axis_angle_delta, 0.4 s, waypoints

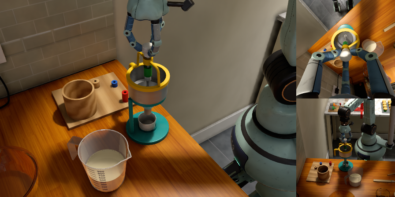R 361 -22 302, 0 0 -100, 64 77 0, 24, tips 0 -20 146, 18 11 147, -17 10 146. Base. Camera 410 620 713, -6 -74 -67, -100 7 0

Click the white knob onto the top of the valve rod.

position: 0.0 0.0 -1.9; rotation: -0.07 1.00 -0.05 0.1; gripper: 2.3; thumb: 0.0 3.3 -2.2; index: -3.9 -2.4 -3.5; middle: 3.7 -2.2 -3.2
